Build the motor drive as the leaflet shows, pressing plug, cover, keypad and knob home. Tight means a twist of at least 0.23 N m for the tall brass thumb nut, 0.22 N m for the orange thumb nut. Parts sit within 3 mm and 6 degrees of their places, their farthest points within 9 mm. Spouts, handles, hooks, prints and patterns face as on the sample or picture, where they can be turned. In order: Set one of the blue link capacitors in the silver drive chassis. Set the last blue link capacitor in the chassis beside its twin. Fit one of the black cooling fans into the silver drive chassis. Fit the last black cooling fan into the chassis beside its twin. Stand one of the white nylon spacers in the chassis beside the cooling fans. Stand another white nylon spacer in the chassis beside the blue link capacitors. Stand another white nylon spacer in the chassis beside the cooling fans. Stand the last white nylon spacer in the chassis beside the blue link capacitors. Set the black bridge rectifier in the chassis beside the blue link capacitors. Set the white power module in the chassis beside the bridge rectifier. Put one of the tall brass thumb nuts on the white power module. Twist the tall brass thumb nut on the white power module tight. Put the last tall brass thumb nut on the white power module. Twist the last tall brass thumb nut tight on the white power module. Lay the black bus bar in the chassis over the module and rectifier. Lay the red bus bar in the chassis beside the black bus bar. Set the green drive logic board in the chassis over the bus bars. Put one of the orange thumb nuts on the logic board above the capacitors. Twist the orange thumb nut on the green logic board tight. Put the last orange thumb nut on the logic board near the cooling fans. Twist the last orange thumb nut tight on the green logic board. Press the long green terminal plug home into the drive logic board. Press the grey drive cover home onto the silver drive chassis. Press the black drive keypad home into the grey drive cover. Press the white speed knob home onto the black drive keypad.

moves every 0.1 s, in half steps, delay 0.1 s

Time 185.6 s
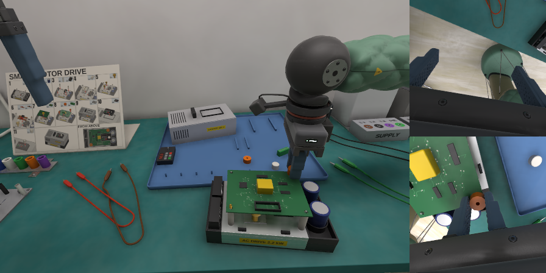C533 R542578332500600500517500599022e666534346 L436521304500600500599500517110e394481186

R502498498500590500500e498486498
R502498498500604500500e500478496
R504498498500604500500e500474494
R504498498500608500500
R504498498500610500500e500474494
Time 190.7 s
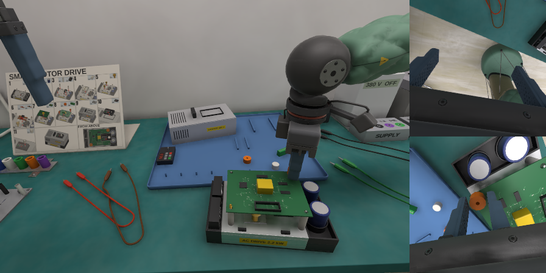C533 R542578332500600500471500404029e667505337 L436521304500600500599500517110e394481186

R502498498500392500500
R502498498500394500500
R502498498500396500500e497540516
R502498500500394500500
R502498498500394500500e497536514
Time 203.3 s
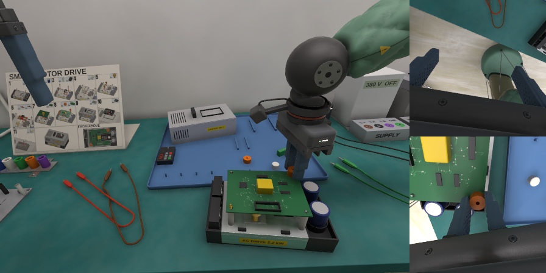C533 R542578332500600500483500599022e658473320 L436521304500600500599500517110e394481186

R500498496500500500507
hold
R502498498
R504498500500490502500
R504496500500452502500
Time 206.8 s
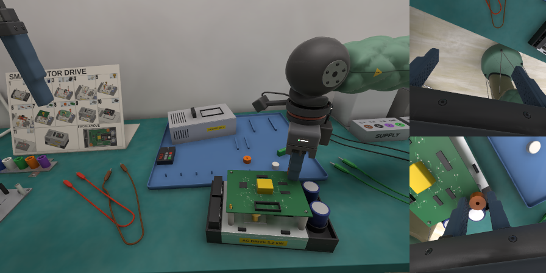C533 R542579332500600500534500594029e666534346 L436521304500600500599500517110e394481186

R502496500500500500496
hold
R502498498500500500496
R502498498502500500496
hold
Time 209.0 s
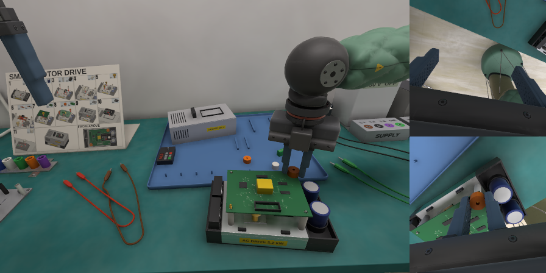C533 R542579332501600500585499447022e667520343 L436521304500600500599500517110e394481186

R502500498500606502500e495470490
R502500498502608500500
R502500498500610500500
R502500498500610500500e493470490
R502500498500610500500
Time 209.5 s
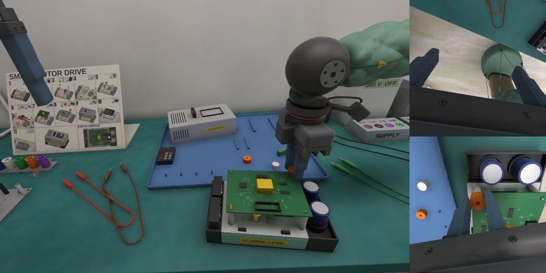C533 R542579332500600500500500400022e667511339 L436521304500600500599500517110e394481186

R504500498500612500505e489464489
R504498498500614500500
R502498496500610500500e487464487
R502498498500614500500
R502498498500612500500e485460485
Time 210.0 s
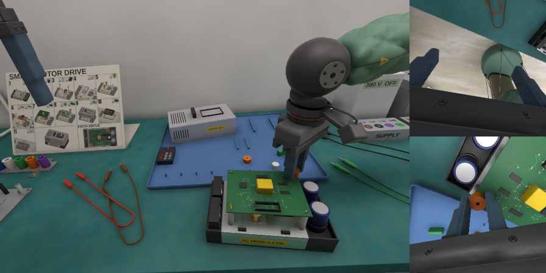C533 R542579332500600500415500448023e666500335 L436521304500600500599500517110e394481186

R502498498500612500500
R502498498500612500500e483456481
R502498498500612500500
R502498498500612500500e477452477
R502498500500608502500
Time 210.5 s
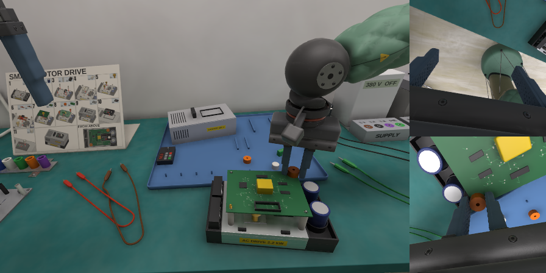C533 R542579332500600500412500547023e663488329 L436521304500600500599500517110e394481186

R504498500500612500500
R504496498500606500500
R502496498500566500500e479468483
R504496498500526500500
hold
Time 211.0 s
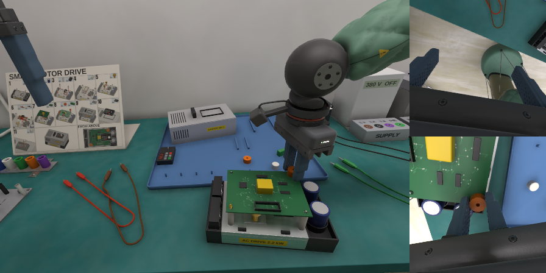C533 R541579332500600500479500598023e658475321 L436521304500600500599500517110e394481186

hold
R504496498500502500510
R504496498500502500508
hold
hold
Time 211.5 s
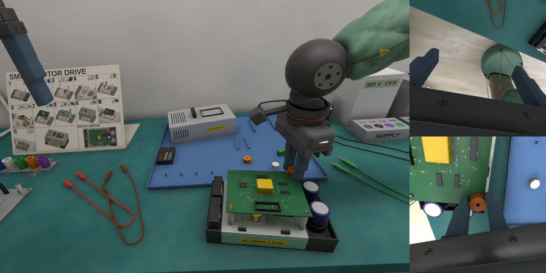C533 R542579332500600500481500598032e658475321 L436521304500600500599500517110e394481186

hold
hold
hold
hold
hold
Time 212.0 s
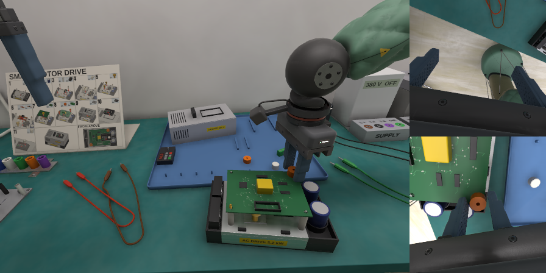C533 R542579332500600500481500598030e658475321 L436521304500600500599500517110e394481186

R502480498
R500462500500498500500
R495460516500484500500
R486472535500466500500
R477490557500448500500
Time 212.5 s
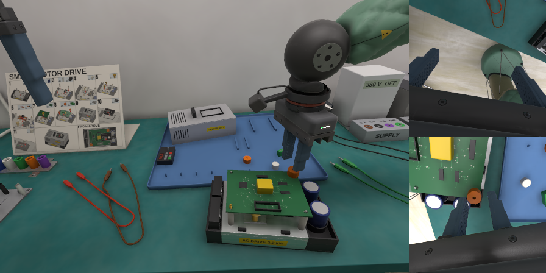C533 R540572336500600500469500595030e659476322 L436521304500600500599500517110e394481186

R470504576500432500507
R467518582500424500500
R467526580502424502500e461566552
R467536580502424502500e459568550
R468542576502426502500e457572551
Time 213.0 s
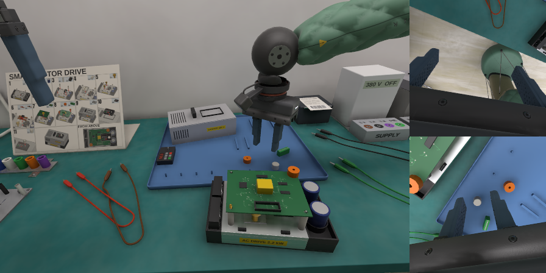C533 R530578358500600500415500553037e651493335 L436521304500600500599500517110e394481186

R472554568502436502500
R481556551502452500500
R490548531502470500500
R495532512502486502500
R500516502
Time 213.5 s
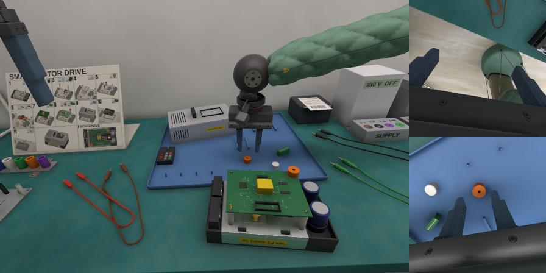C533 R525592371500600500401500516037e645506343 L436521304500600500599500517110e394481185

R502502498500500500500
hold
hold
R502510498
R502520498
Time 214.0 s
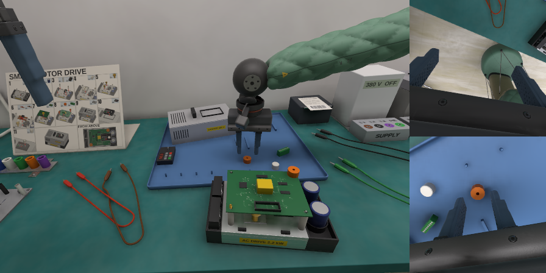C533 R525592371500600500401500516037e645506343 L436521304500600500599500517110e394481185

R502524498
R502522498
R502518498
R502512498
R502506498
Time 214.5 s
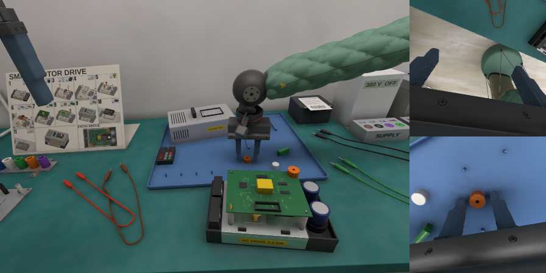C533 R524599371500600500401500516037e644509344 L436521304500600500599500517110e394481186

R502502498
hold
R502498498500500500463
hold
hold
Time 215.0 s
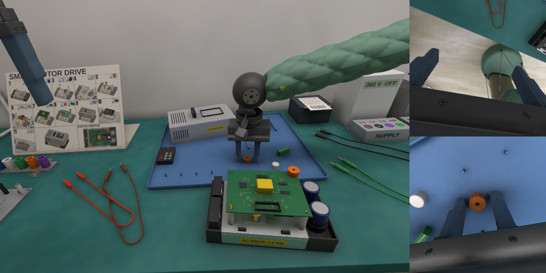C533 R524600371500600500401500516023e644510345 L436521304500600500599500517110e394481186

hold
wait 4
R502474496500492500500
R499450490500480500500
R497440478502456502500e498488494
R492440468500432502500e498496498
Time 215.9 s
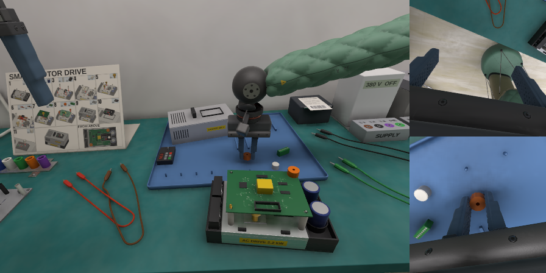C533 R524595370500600500400500509022e644508344 L436521304500600500599500517110e394481185

R492448466500422500500e494504502
R492458466500418500500
R492466464500418500500
R490468463500418500500
R490472463500418500500
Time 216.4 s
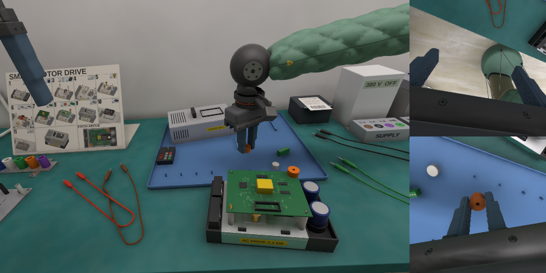C533 R521582360500600500424500435022e646508344 L436521304500600500599500517110e394481186

R492474464500418500500e486516509
R492476464500418500500e486512507
R492478462500416500500e486516509
R490480463500416500500e485522511
R490480465500416500500e485522511
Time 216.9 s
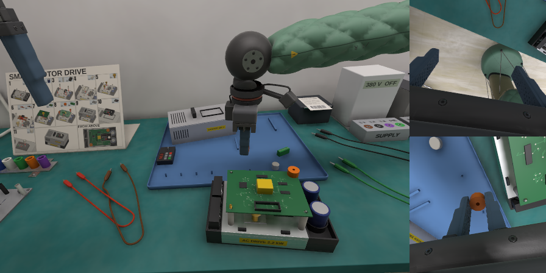C533 R519576351500600500485500401022e645510345 L436521304500600500599500517110e394481186

R492484466500420500500e485524511
R492484464500418500500e485524511
R492484464500418500500e482520509
R492484464500418500500e480520509
R492486464500420500500e481524511
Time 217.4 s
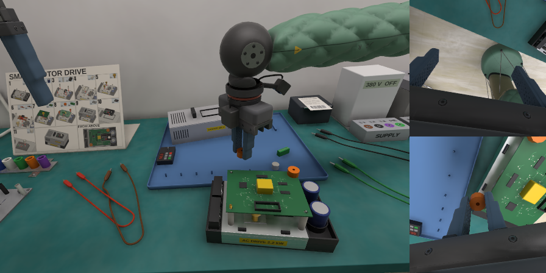C533 R516572342500600501560500420022e642514346 L436521304500600500599500517110e394481186

R490488463498418500500e479524511
R490490465500418500500
R492490464500418500500
R492490464500418500500
R492492464500418500500e475526509
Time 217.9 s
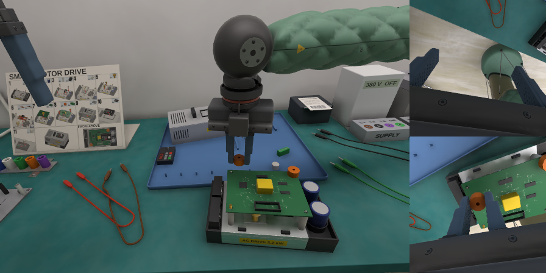C533 R512569331500600500600500494022e637521349 L436521304500600500599500517110e394481186

R492494464500418500500e474522507
R492494464500418500500e472524508
R492496462500418500500e473528510
R490498463500418500500e471530510
R490502465500418500500e468528508
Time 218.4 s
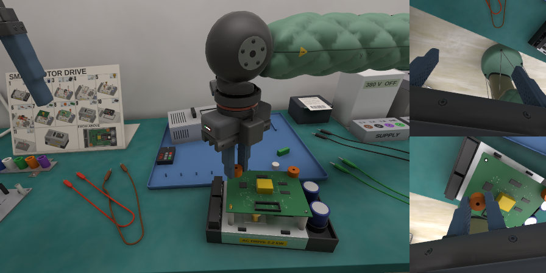C533 R510568323500600500579500561022e632525351 L436521304500600500599500517110e395481186

R492506464500418500500
R494510468500424500500
R494514472500436500500
R495520478500454500500
R497520486500472500500
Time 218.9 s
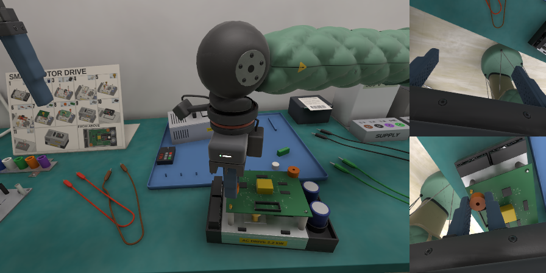C533 R507571314500600500520500598022e626533352 L436521304500600500599500517110e395481186

R502512494500486500500
hold
hold
hold
R500504496
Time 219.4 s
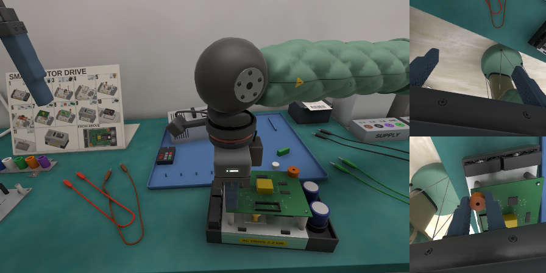C533 R506574313500600500506500600022e624536353 L436521304500600500599500517110e395481186

R500510496
R502512498
R502510498
R502508498e496504500
R502506498
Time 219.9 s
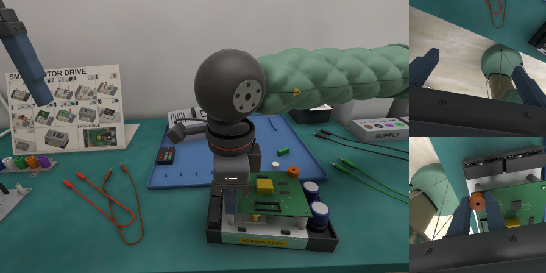C533 R506578312500600500506500600022e624537353 L436521304500600500599500517110e395481186

R502502498
hold
hold
R502500500500544500500
R502500500500588500500
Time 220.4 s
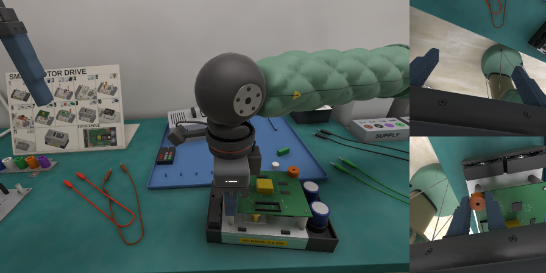C533 R506578312500600500511500599022e624537353 L436521304500600500599500517110e395481186

R502500500500602500500
R502500500500604500500e504474496
R502500500500606502500
R504500500500608500500
R504500500500606500500e504472494
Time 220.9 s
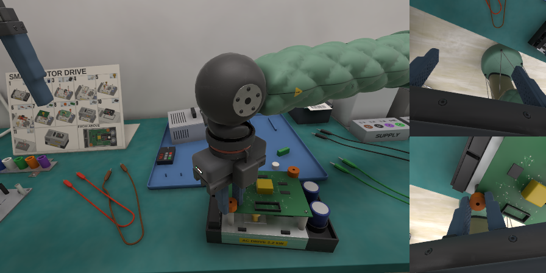C533 R506578312500600500589500546022e625529352 L436521304500600500599500517110e395481186

R504500500500604500500
R504498498500606500500
R504498498500604500500e499464490
R504498498500604500500
R504498498500604500500
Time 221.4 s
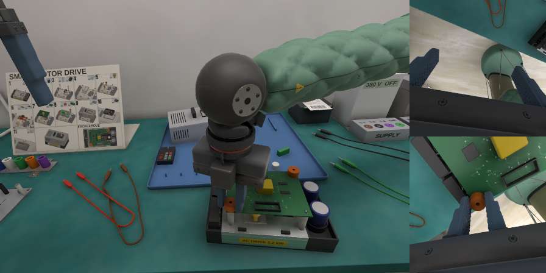C533 R506578312500600500581500442022e627517349 L436521304500600500599500517110e395481186

R504498498500604500500
R504498498500604500500e497460486
R504498498500604500500
R504498498500606500500
R502498498500606500500e491458482
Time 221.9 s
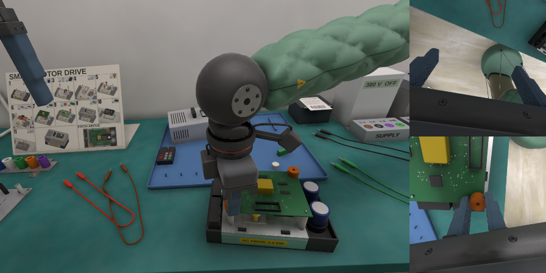C533 R506578312500600500496500400022e627506344 L436521304500600500599500517110e395481186

R502498498500608500500
R502498498500604500500
R502498498500604500500
R502498496500604500500e489454477
R502498496500604500500
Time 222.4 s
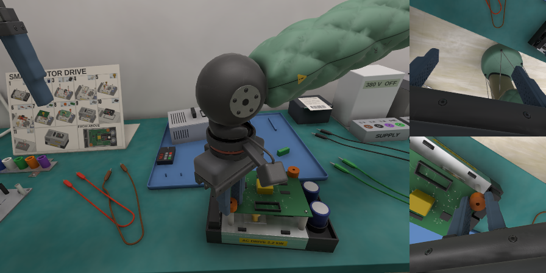C533 R506579312500600500418500442022e626495340 L436521304500600500599500517110e395481186

R502498496500602500500e484450471
R502498496500604500500
R502498496500604500500
R502498496500604500500
R500498496500604500500e474446459
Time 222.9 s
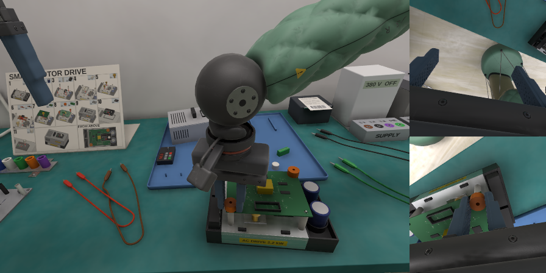C533 R506579312500600500407500536022e624480330 L436521304500600500599500517110e395481186

R500498496500598500500
R500498496500562500500
R502498496500520500500
hold
hold
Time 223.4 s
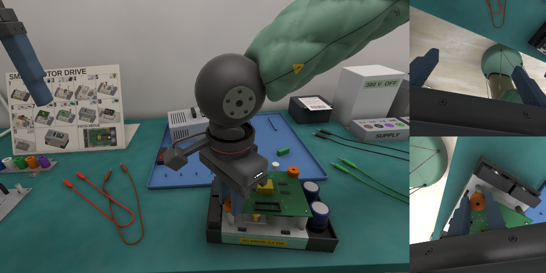C533 R506579312500600500442500581022e620468321 L436521304500600500599500517110e395481186

R500498496500498500510
R500498496500498500507
hold
hold
R502496498500492502500
R504496500500456502500
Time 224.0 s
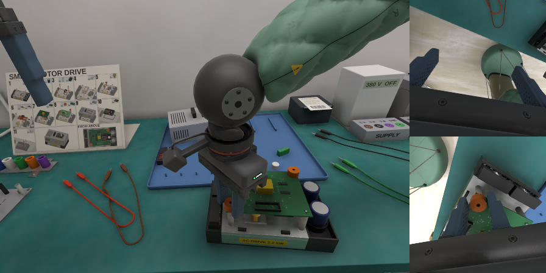C533 R506579312500600500441500581029e620469321 L436521304500600500599500517110e395481186

R504496500500416500500
R504498500500398500500
R504498500500394500500
R504498498500394500500e505564544
R502498498502396500500
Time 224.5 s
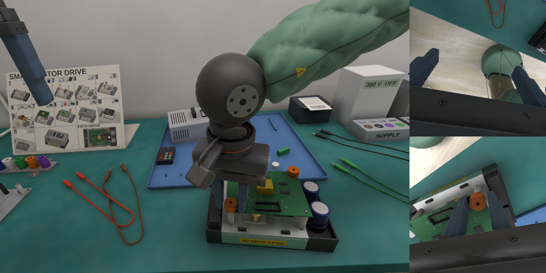C533 R506578312500600500402500520029e624482331 L436521304500600500599500517110e395481186

R502498498502396500500
R502498498500394500500
R502498500500394500500e502560532
R502498500500396500500
R502498498500396500500e498554526
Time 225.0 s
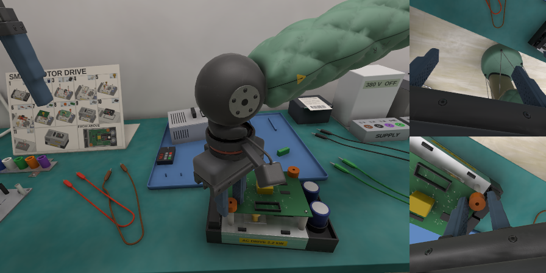C533 R506579312500600500430500428029e626497340 L436521304500600500599500517110e395481186

R502498498500396502500
R504498498500394500500
R504498498500394500500e495552520
R502498498500394500500
R502498498500394500500
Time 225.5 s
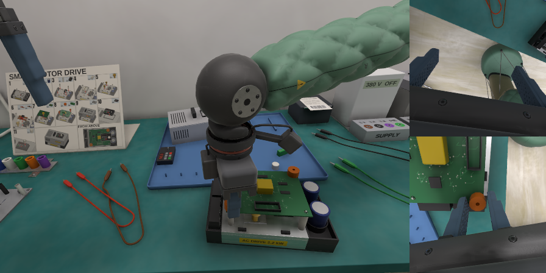C533 R506578312500600500533500406029e627513347 L436521304500600500599500517110e395481186

R502498498500396500500e493544514
R502496498500396500500
R502496498500396500500
R502498498500396502500e495544512
R502500500500396500500
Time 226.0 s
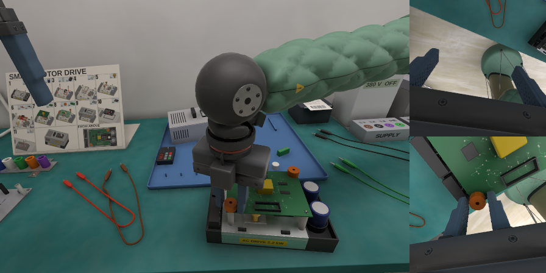C533 R506578312500600500595500468029e626522350 L436521304500600500599500517110e395481186

R502498500502394500500
R502498498500392500500e490538509
R504498498500394500500
R502496498500394500500
R502496498500404500500
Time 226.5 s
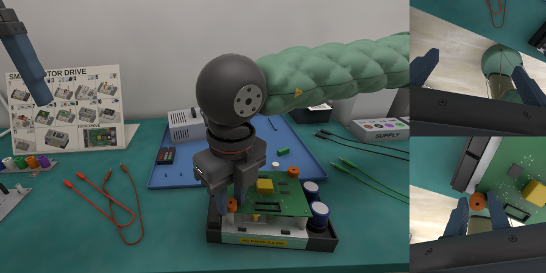C533 R506579312500600500578500563029e626531352 L436521304500600500599500517110e395481186

R502498498500440500500
R502498498500478500500
hold
R504498498502500500471
hold
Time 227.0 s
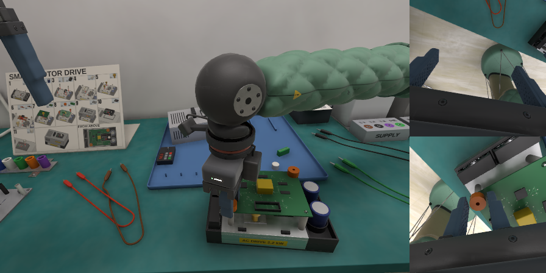C533 R506579312500600500541500591029e625536353 L436521304500600500599500517110e395481186

hold
hold
R502496500500508500500e498498500
R502496498500544500500e498488498
R502496498500582500500
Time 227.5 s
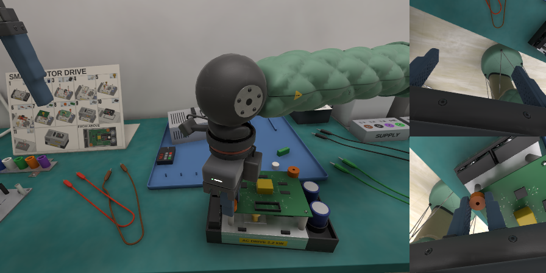C533 R506579312500600500543500590022e625535353 L436521304500600500599500517110e395481186

R502496500500600502500e504476496
R502496500500602502500
R502496500500604500500e502470494
R502496500500602502500
R502498500500604502500
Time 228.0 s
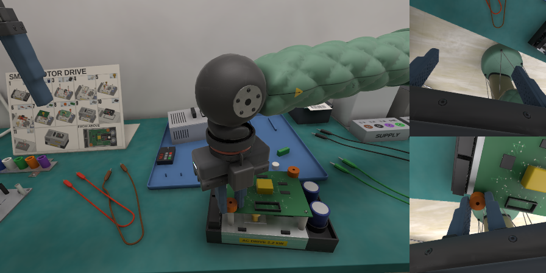C533 R506579312500600500599500514022e626525351 L436521304500600500599500517110e395481186

R502498500500602500500e500468492
R502498500500602500500
R502498500500602502500
R504498500500604502500e499466488
R504498500500602500500
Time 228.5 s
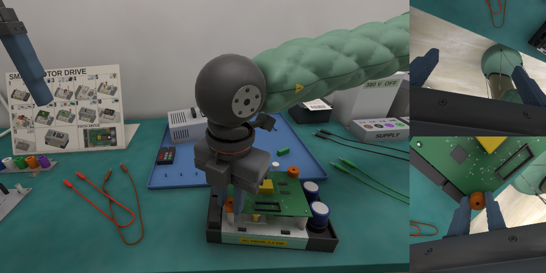C533 R506579312500600500567500426022e627515348 L436521304500600500599500517110e395481186

R504498498500604500500
R504498498500604500500e495462486
R504498498500602500500
R504498498500604500500
R504498498500602500500e493458480
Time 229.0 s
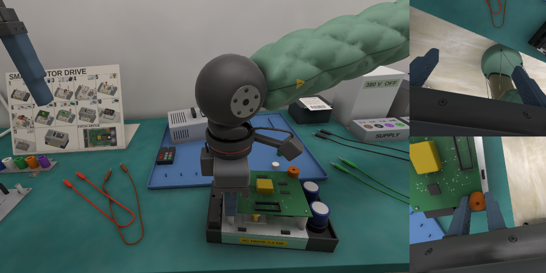C533 R506579312500600500475500403022e627503343 L436521304500600500599500517110e395481186

R504498498500602500500
R504498498500602500500
R504498496500602500500
R502498496500604500500e484450473
R502498496500602500500
